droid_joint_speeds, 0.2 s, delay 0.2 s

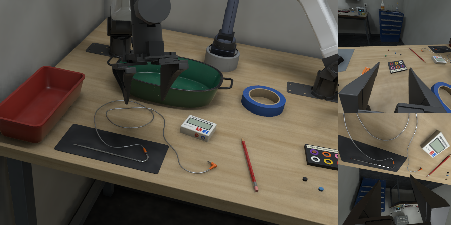R joints 25 20 84 50 86 -9, 451 -117 113, 37 24 -90, -57 82 -1, 75. L joints -69 -41 162 47 20 99, 264 347 142, 90 -26 -34, -30 -95 -7, 75. Camera 1186 64 579, -82 -14 -55, -23 97 10

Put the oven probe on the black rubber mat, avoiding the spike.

done
